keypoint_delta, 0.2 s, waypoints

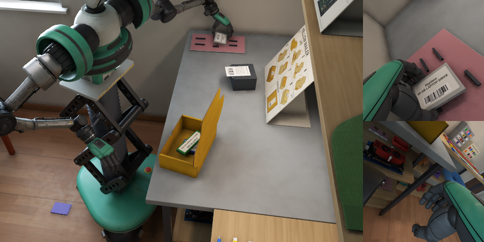R -306 1255 1033, 12 98 -17, 83 -19 -52, 40, tips 15 19 124, 21 75 125, 4 75 126, -13 75 122, -27 77 109. L 216 1174 1908, -6 100 -2, -98 -6 21, 65, tips 15 -7 124, 21 -87 125, 4 -87 125, -12 -87 122, -28 -84 109. Base. Camera 2000, -1 70 72, 100 1 0

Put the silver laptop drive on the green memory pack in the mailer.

R500500500496501502503499498t500501500l500500500 L500491500515502497485500503t500480498i500511499m500506499r500503500l500500500 B500500500
